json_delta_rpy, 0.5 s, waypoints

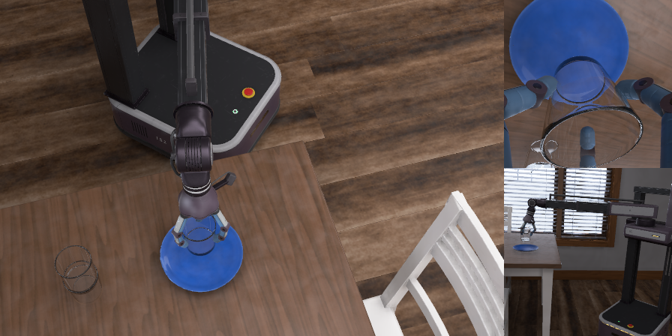R 549 -768 896, 12 -19 -97, 63 -75 22, 68, tips 0 -42 145, 31 22 145, -40 22 147. Camera 983 -1316 2327, -25 45 -86, 87 50 1

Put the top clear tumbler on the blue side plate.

{"arm": {"position": {"x": 0.0, "y": 0.1, "z": -57.7}, "grip": 0.37, "thumb": {"thumb_x": 1.0, "thumb_y": 32.2, "thumb_z": -11.8}, "index": {"index_x": -35.6, "index_y": -25.0, "index_z": -19.8}, "middle": {"middle_x": 40.0, "middle_y": -25.0, "middle_z": -18.0}}}
